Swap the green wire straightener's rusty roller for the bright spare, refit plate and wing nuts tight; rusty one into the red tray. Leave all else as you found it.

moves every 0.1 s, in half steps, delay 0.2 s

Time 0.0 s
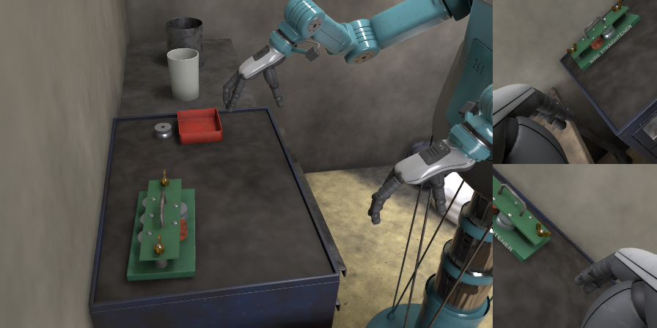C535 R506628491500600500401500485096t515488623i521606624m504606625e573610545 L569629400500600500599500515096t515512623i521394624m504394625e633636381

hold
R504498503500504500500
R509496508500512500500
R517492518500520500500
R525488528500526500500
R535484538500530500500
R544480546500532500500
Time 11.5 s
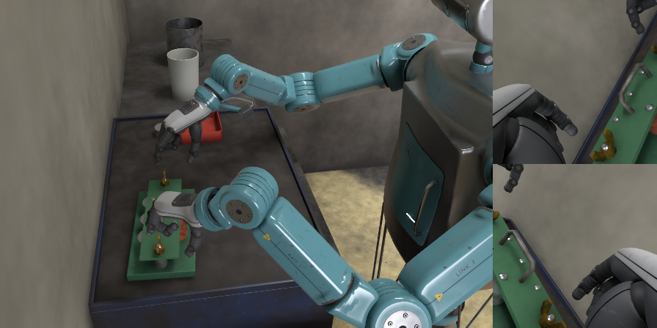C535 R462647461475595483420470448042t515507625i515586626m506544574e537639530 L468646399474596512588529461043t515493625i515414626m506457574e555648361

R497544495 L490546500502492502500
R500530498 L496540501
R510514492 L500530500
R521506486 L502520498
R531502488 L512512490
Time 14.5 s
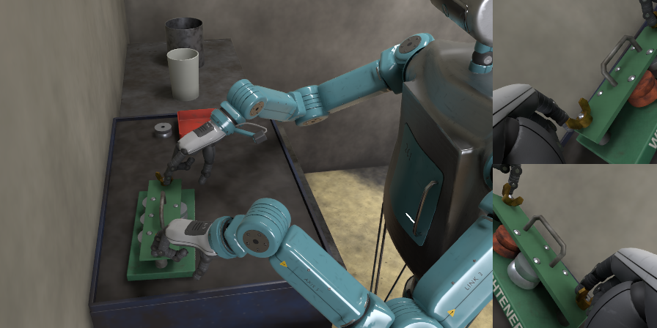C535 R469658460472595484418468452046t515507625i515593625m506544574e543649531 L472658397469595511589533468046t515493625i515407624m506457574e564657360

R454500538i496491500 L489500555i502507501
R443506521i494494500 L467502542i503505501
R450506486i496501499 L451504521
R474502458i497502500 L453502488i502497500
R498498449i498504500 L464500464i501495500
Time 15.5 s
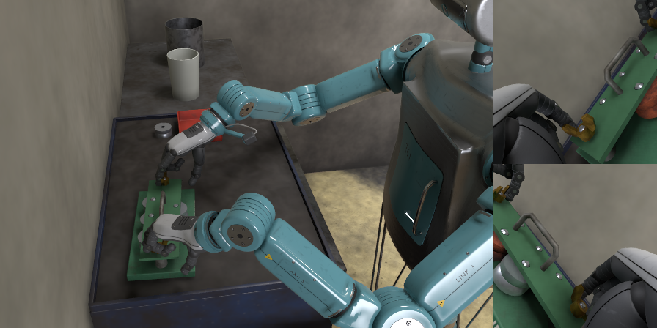C535 R464657457472595484418468453043t515507625i512588625m506544574e540647527 L466658399470595511589532468043t515492625i517412625m506457574e560655363

R513500548 L542500525i499504500
R486500550500500500500i501493500 L524500544i500506501
R463500543i499491500 L501500553i501507501
R447504528i497493500 L478502549i502506501
R448504496i497499500 L456504534
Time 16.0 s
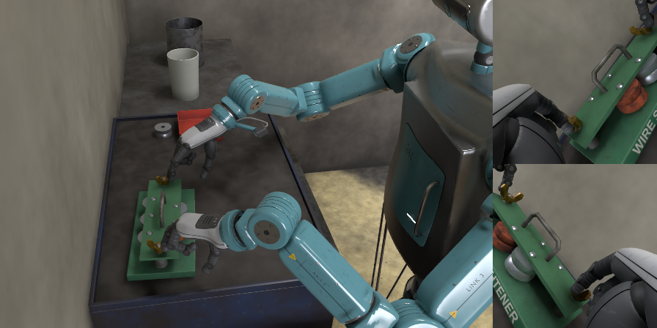C535 R468657464472594483419467451043t515507625i519587625m506544574e544649535 L475657401469595511589533469044t515493625i513411625m506457574e565659361

R464502468i497502500 L450502504i502499500
R485500452i496504500 L456500477i501496500
R512500451i497505500 L474500458i500495500
R535500460i499506500 L495500446i499494500
R547500481i500506500 L518500451i499494500
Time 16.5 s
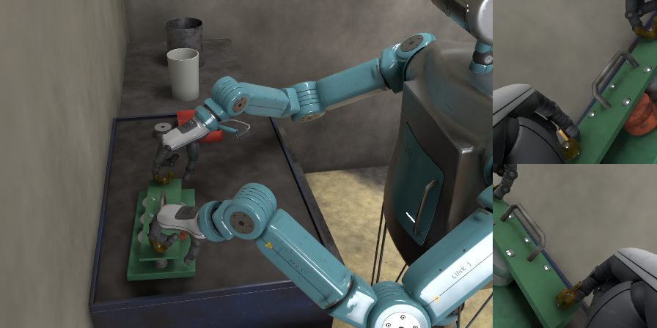C535 R460657461472595484418467452040t515507625i514581625m506544574e540646529 L465657405470595511589532468040t515492625i517419626m506457574e559655366

R551500502i502503500 L539500467i498496500
R541500527 L549500490i498499500
R524500544i503496501 L548500514i498502500
R498500549i501493501 L534500535i499505500
R472500547i499491501 L514502550i501507500
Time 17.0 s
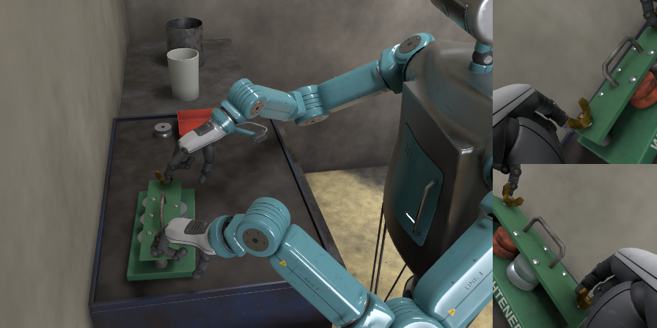C535 R469657460472594483419467452046t515507625i515593625m506544574e543649531 L472657397469594511589533468046t515493625i515408625m506457574e564657360

R454502538i496491501 L490502551i502507501
R441508519i494496500 L467502544i503505501
R455504483 L453504521
R476500456i497503499 L453502490i502497500
R502498449i498504499 L466500467i501495500
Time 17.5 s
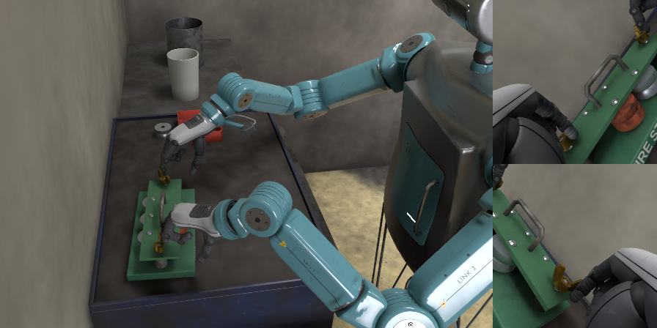C535 R461657466472595483419467452040t515507625i516581626m506544574e543647534 L471657407470595511589532469040t515493625i515420626m506457574e562658365

R524500454i499506499 L483500454i500494500
R540500471i501507500 L504500448i499492499
R551500490e514512521 L529500457i498494499
R545500517 L546500477
R529500540i501499500 L551500502i498501500
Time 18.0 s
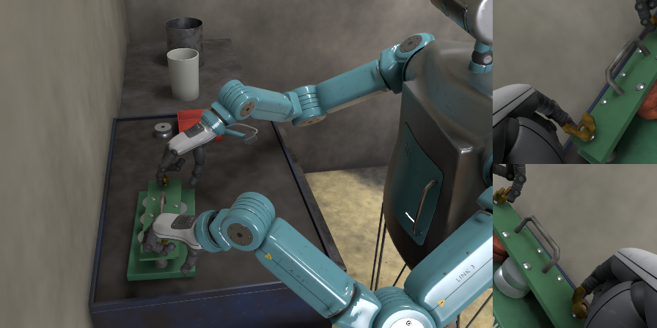C535 R465657457472595484418467452042t515507625i514587625m506544574e541648527 L466657398470595511589532468043t515492625i517412625m506457574e560654363

R505500548 L539500528i499502500
R481500545 L521502545i500503500
R463502529 L498500549
R451500508 L476500540
R455498483503500495500 L457498522497500493500
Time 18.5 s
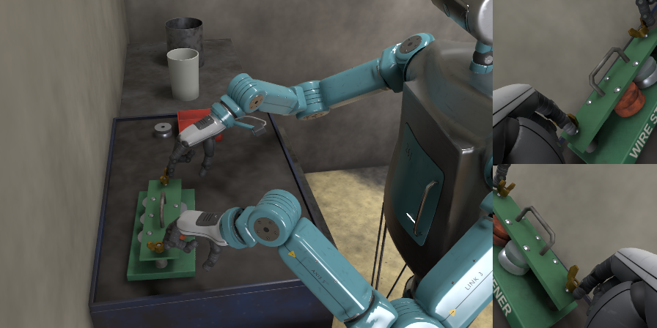C535 R467657466472595484418467452043t515507625i515586625m506544574e544648536 L475657403469595511589533468043t515493625i515413625m506457574e565659361

R467492463509500486500 L449494500493500484500
R488490451513500476500 L455490479491500476500
R512488451516500473500 L471488461489500471500
R522488462518500473500t500504500i500494500 L486488460489500471500t500497500i500507501
R515488477517500475500t500510500i500489500 L493488474491500472500t500492500i500513501
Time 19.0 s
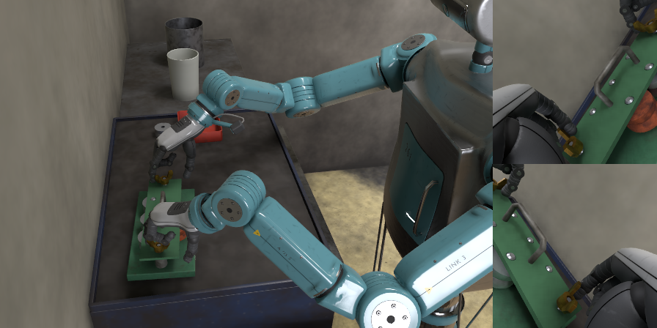C535 R460656460484598490415481450043t515507625i515586625m506544574e536641526 L465656404482598506593519467043t515493625i515414625m506457574e554650367

R500492490512500480500t500510500i500488500 L491490492492500478500t500491499i500512500
R487496495t499510500i500488500 L488496508t500491500i500511500
R475498501t499509500i500495500 L483498521t500491500
R468498508t500508500i500495500 L484500529t500498500i500501500
R470500508t501502499i501495499m500500499 L488500530t500497499i500506499m500500499
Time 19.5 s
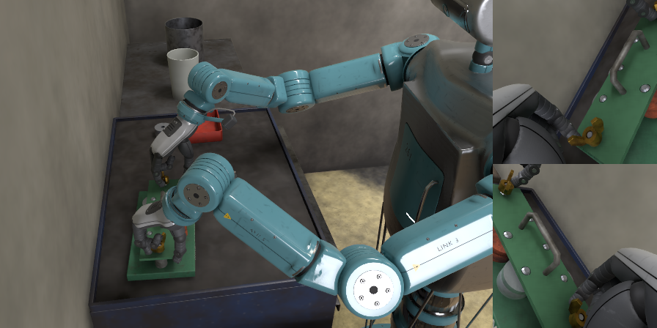C535 R461654455500600500414500449024t515519625i515572625m506544574e531631515 L463654400500600500594500466026t515483625i515429626m506457574e546638370

R482506507t500501500i500498500m500499500 L494506519t500499500i500501500m500500501
R496506501t500504500i500496500m500500501 L498506508t500496500i500505500
R500504500t500504500m500500501 Lt500496500i500504500
R500502500500502500500t500505500i500495500 L502500500500502500500t500495500i500506500
Rt500505500i500495500 L500500500t500495500i500505500
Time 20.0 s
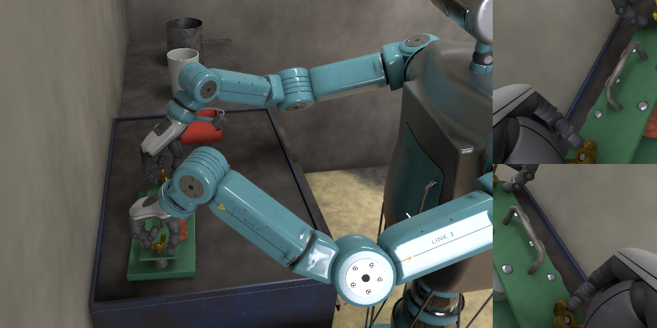C535 R456654457500600500414500449015t515525625i515567625m506543574e530629513 L461655405500600500594500466018t515478624i515433626m506457574e544636374

Ri500495500 Lt500496500i500505500
Rt500505500i500495500 Lt500496500i501506500
Rt500505500i501495500 Lt500495500i501506500
Rt500502499i500497499 Li500501500
Rt501506498i501494498m500500498 Lt500498499i500504498m500500499
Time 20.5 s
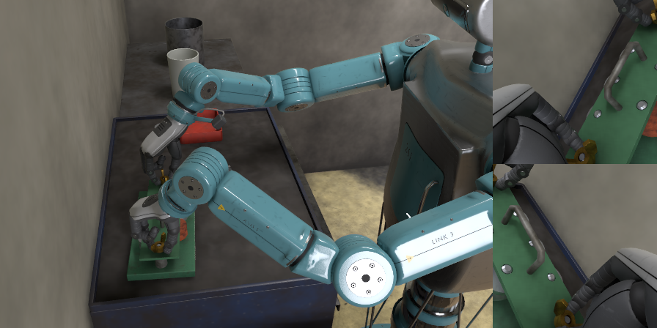C535 R456655457500600500413500450006t515531625i515561626m506543575e530629513 L461655405500600500594500466009t515472624i516440626m506457575e544636374

R500500500t501510497i501490497m500500497 Lt500494498i501509497m500500498
R500494500i502490497m500500497 L500492500t501490497i502512496m500500497
R500484500t501511497i502490497m500500497 L502482498m500500497
R500472502i502490497m500500497 L508470500t501490497i502511496m500500497
R501468506m500500497 L518466500m500500497
